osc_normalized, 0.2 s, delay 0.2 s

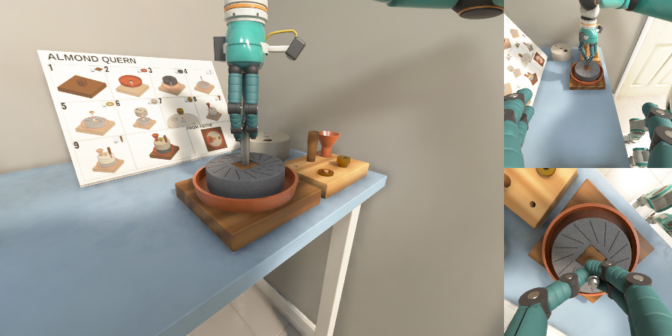R 491 -222 931, 0 0 -100, -80 59 0, 0, tips 0 -8 145, 12 4 145, -12 13 147. L 454 143 1132, 7 -83 -56, -100 -8 0, 126, tips 0 75 145, 12 -74 147, -12 -74 147. Base. Head -31 22. Camera 182 -48 1004, 80 -48 -37, -51 -86 0

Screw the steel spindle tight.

[-0.012, -0.005, -0.002, 0.001, 0.000, -0.669, 1.00, 0.000, -0.007, 0.005, 0.000, -0.010, -0.003, 0.000, 0.009, 0.004, 0.000, 0.000, 0.000, 0.000, 0.000, 0.000, -1.00, 0.000, 0.000, 0.000, 0.000, 0.000, 0.000, 0.000, 0.000, 0.000, 0.000, 0.000, 0.000, 0.000, 0.000]
